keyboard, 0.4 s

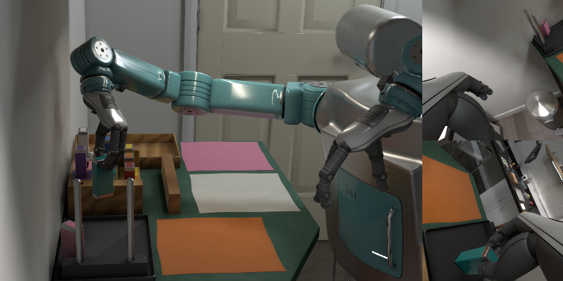R -200 461 1202, -19 97 -15, 62 0 -79, 19, tips 15 29 124, 21 63 125, 4 63 125. L 230 373 881, 0 100 0, 88 0 47, 96, tips 15 12 123, 21 -106 124, 4 -106 125. Base. Camera 1416, 1 32 95, 100 -4 0

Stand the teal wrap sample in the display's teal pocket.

R> r32 w12 e9 x15
